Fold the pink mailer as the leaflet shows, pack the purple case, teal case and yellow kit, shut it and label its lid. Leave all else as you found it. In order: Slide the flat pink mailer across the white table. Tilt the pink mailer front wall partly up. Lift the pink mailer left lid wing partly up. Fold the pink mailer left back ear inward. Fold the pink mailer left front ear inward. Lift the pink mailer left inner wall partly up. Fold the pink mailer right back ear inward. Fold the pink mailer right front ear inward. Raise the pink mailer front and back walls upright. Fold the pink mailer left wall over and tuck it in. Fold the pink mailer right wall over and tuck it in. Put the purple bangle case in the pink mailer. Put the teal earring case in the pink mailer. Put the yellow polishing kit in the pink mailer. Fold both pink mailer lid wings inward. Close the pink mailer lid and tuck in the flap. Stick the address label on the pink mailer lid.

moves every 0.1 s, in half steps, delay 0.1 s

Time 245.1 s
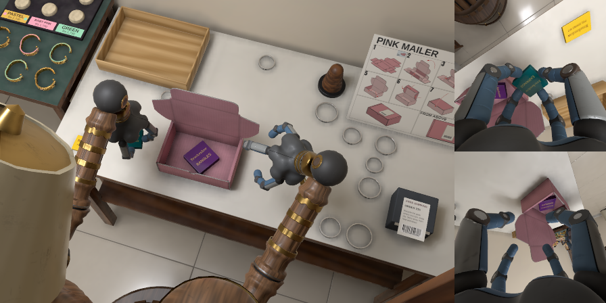C566 R525822394456577546418444513093t500443679i556500679m500557679r444500679e503805280 L433838413500600508400500496052t500536679i536500679m500464679r464500679e390804319

L598512476496466498500
L601518492493468498500
L599520504493470498500
L599520506495472497500e560480537
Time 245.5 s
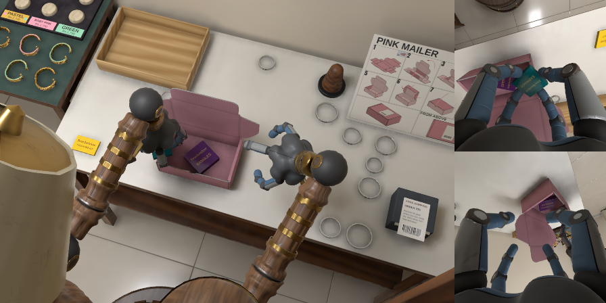C566 R525822395456577546418445513093t500443679i556500679m500557679r444500679e503805280 L455842410499600504404500471052t500536679i536500679m500464679r464500679e398802325

L598522505495472497500
L592530504495474497500
L576536506496478498500
L544524504498488497500
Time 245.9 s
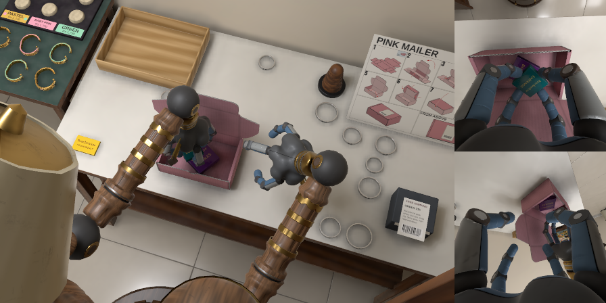C566 R525822395456577547418445513093t500443679i556500679m500557679r444500679e503805280 L475849411499600500412499453052t500536679i536500679m500464679r464500679e411797332

L512506499500496497500
L496498498
Lt500492496m499511496r512501495
hold
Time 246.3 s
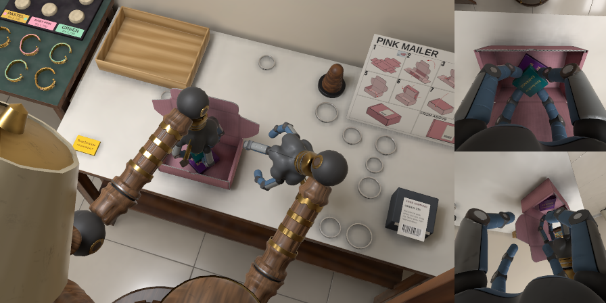C566 R525822394456577547418444513093t500443679i556500679m500557679r444500679e503805280 L477850411500600500413500452052t500536679i536500679m500463679r464500679e411797332

hold
L497500502
L494500502
hold
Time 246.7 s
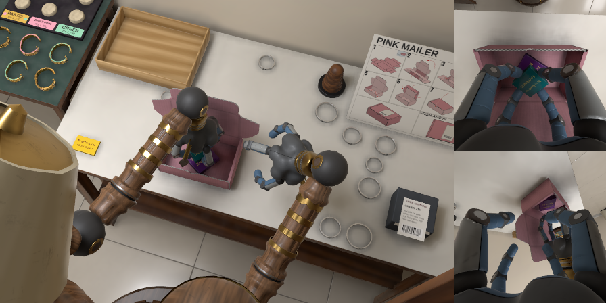C566 R526822395456577546418444513093t500443679i556500679m500557679r444500679e503805280 L477850412500600500412500452052t500536678i536500678m500464679r464500679e411797332

hold
hold
L499532506
L501566512
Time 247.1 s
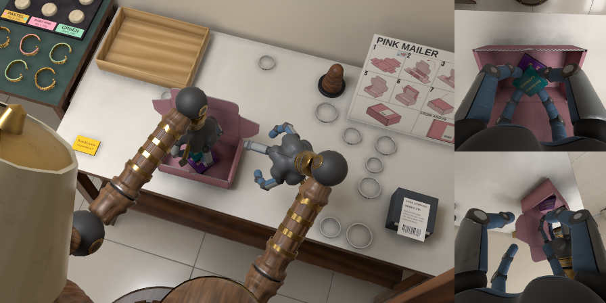C566 R525822394456577547418444513093t500443679i556500679m500557679r444500679e503805280 L477853412500600500412500452052t500536678i536500678m500464679r464500679e411797332

L501564507
L498544501
L497522500
hold
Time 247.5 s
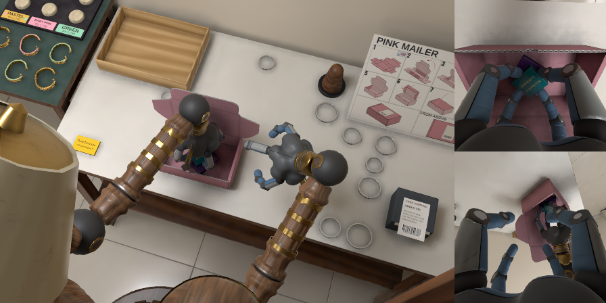C566 R525822395456577546418444513093t500443679i556500679m500557679r444500679e503805280 L477864414500600500412499452052t500536678i536500678m500464679r464500679e411797333

hold
hold
Rt500503500i497500500m500497500r503500500 L499496498t500494498i491500497m499508497r509500497
Rt500509500i492500500m500491500r508500500 Lt500498499i497500499m500503499r503500499
Rt500512500i488500500m500487500r512500500 Lt500501500i501500500m500499500r499500500
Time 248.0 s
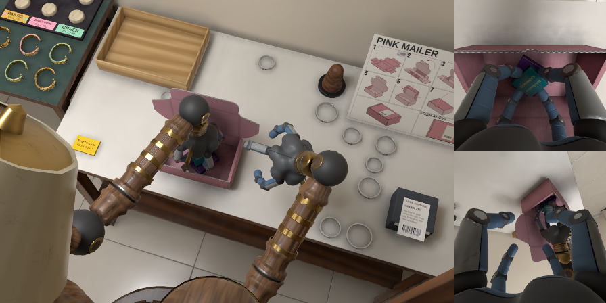C566 R525822395456577546418444513088t500447679i554500679m500554679r446500679e503805280 L477863414500600500412500452053t500536679i536500679m500463679r463500679e411797333

Rt500512500i488500500m500487500r512500500 L496494498t500501500m500499500r499500500
Rt500512500i488500500m500487500r512500500 L496476495t500502500i502500500m500498500r498500500
Rt500507500m500493500 L496454495t500502500i502500500m500498500r498500500
Rt500508497i488500496m500488495r511500496 L496442495t500506500i506500500m500494500r495500500
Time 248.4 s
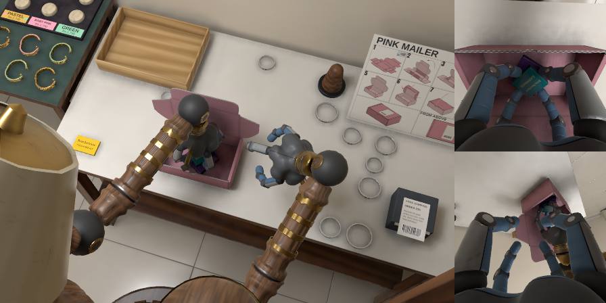C566 R525822395456577546418444513061t500460679i542500679m500540679r459500679e503805280 L477860413500600500412500452057t500538679i538500679m500461679r461500679e411797332

Rt500502500i498500500m500497500r502500500 L491444495501500502500t500511500i511500500m500489500r490500500
Rt500502499i498500499m500497499r502500499 L458448492508506507500t500515500i516500500m500485500r485500500
Rt500511496i485500494m500485494r515500494 L421454490515510513500t500517500i518500500m500483500r482500500
Rt500500501i500500501m500500501r500500501 L400460489520510515500t500515500i515500500m500485500r484500500
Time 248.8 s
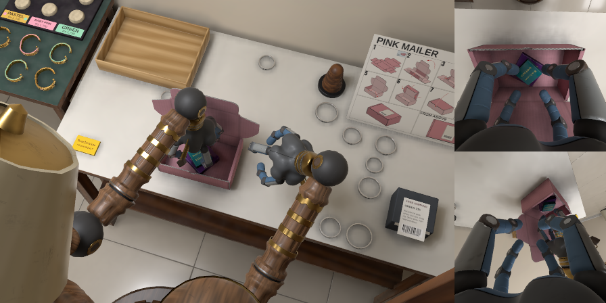C566 R526822395456577546418444513047t500466677i534500677m500532677r466500677e503805280 L468847412495600507411499455087t500554679i553500679m500447679r447500679e406799328

Rt500503500i495500499m500495499r504500499 L396462490523508513500t500509500i510500500
Rt500509496i487500494m500486494r513500494 L398466493522504508500
Rt500498501i504500502m500505502r496500502 L399472498521498504500
L397480502519490498500
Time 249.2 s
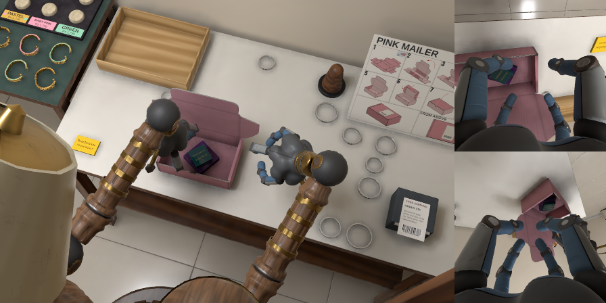C566 R525822394456577547418444513028t500474675i523500673m500521673r477500673e503805280 L446839411491597523410501457106t500563679i563500679m500437679r437500679e393805316

L395490506515482490500
L397498512510476487500
L398504516506470485500
L401508516502466483500
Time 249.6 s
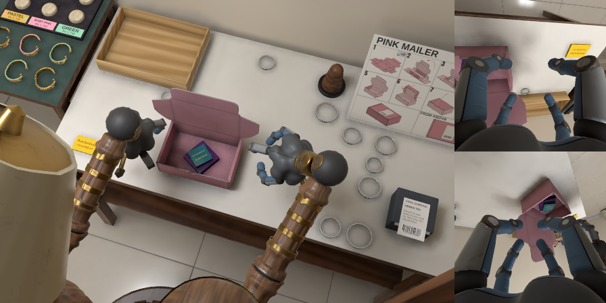C566 R525822395456577547418444513049t500466679i535500678m500534679r465500678e503805280 L424838414495595530419514443106t500563679i563500679m500437679r437500679e382807306

L404510517499464483500
L406516520492462483500
L408522522485460487500
L412528523479458489500
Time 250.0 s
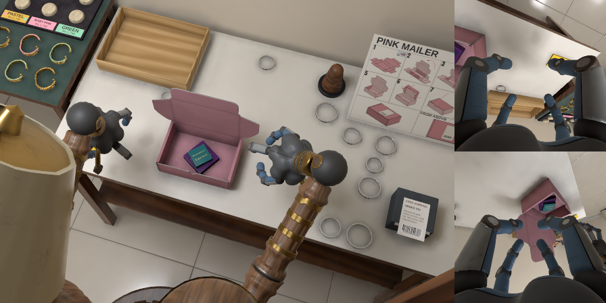C566 R525822395456577547418444513049t500466679i535500679m500535679r465500678e503805280 L406841418499597525438519424106t500563679i563500679m500437679r437500679e380807306

L416534525475460491500
L420536524471462495500
L429534520472466499500
L457520510483480501500
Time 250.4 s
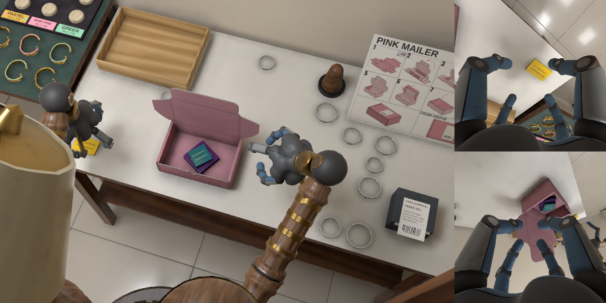C566 R525822395456577546418445513049t500466679i535500679m500535679r465500678e503805280 L388849423501600505464505407106t500563679i563500679m500437679r437500679e383805320

L486506501
hold
L501498494501500502500
hold
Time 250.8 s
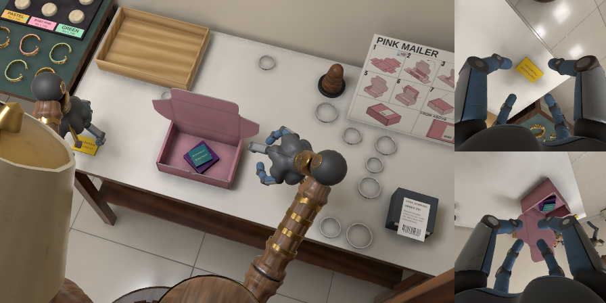C566 R525822395456577546418445513049t500466679i535500679m500535679r465500678e503805280 L385851424500600500470500405106t500563679i563500679m500437679r437500679e384804322

L500504500t500497500i497500500m500503500r503500500
L496534508t500492500i492500500m500509500r509500500
L493564513t500497499i495500499m500505499r505500499
L493572511t500486497i480500496m500520496r520500496
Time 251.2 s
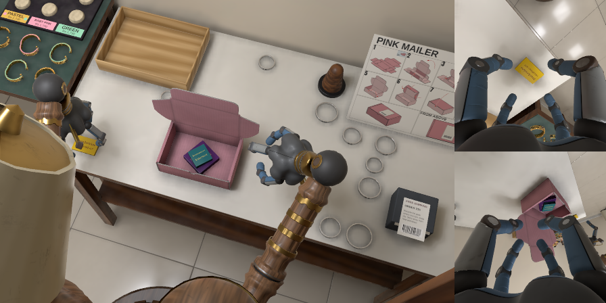C566 R525822395456577546418445513049t500466679i535500679m500535679r465500678e503805280 L384859425500600499470499405095t500557679i558500679m500443679r443500679e384804322

L495566507t500497500i497500500m500503500r503500500
L498550501t500497501i497500501m500502501r503500501
L499532498t500495500i493500499m500507499r508500499
L500514497t500500501i501500501m500499501r499500501
